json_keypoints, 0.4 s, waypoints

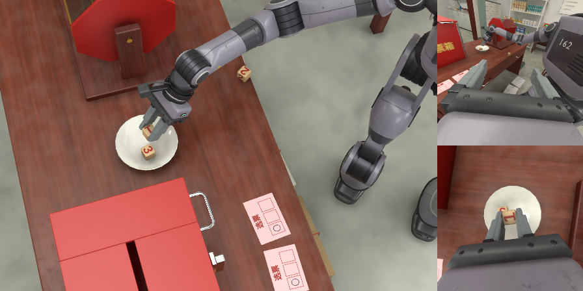R 526 -656 836, 50 -26 -82, -47 -88 -1, 27. L 435 105 1062, -26 -96 -14, -96 27 -5, 94. Camera 1105 -248 2222, -40 -16 -90, -46 89 4
{"right": {"points": [465.6, -624.4, 934.7, 537.0, -635.1, 836.0, 515.0, -676.5, 835.7]}, "left": {"points": [465.5, 219.9, 1078.2, 379.8, 120.2, 1059.2, 489.6, 89.9, 1064.8]}}

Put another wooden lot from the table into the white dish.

{"right": {"points": [466.3, -649.3, 929.7, 530.1, -673.8, 830.6, 520.1, -691.6, 830.6]}}
